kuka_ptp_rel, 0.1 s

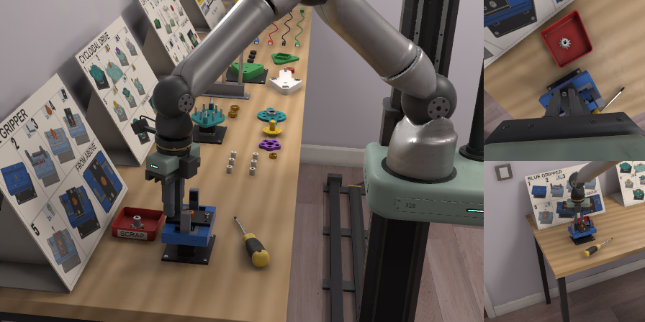R joints 75 43 24 88 -20 53 -108, 337 -500 88, 0 0 -100, -89 45 0, 16. Torso joints 492. Camera 1626 -270 765, -91 -7 -40, -10 99 4

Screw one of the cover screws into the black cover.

PTP_REL {A1 1.33, A2 0.49, A3 2.10, A4 0.03, A5 -1.83, A6 0.42, A7 -8.53}
